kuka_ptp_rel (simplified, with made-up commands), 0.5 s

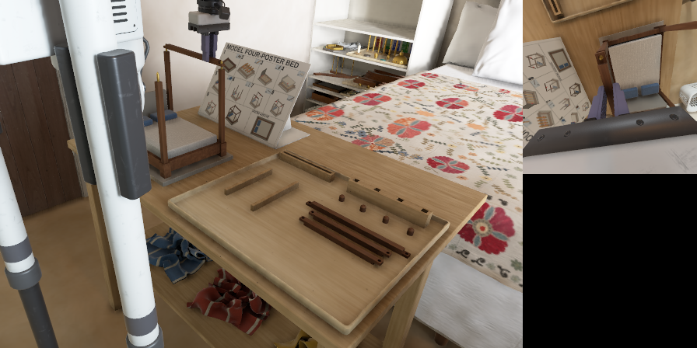R joints -64 104 80 90 79 101 77, 753 167 308, 1 5 -100, -97 26 0, 13. Torso joints 666. Base. Camera -175 -510 571, 77 40 -49, 49 -87 5

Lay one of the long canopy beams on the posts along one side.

PTP_REL {A1 -0.07, A2 -0.56, A3 0.46, A4 0.43, A5 0.36, A6 -0.55, A7 -0.20}
GRIP(28.1)
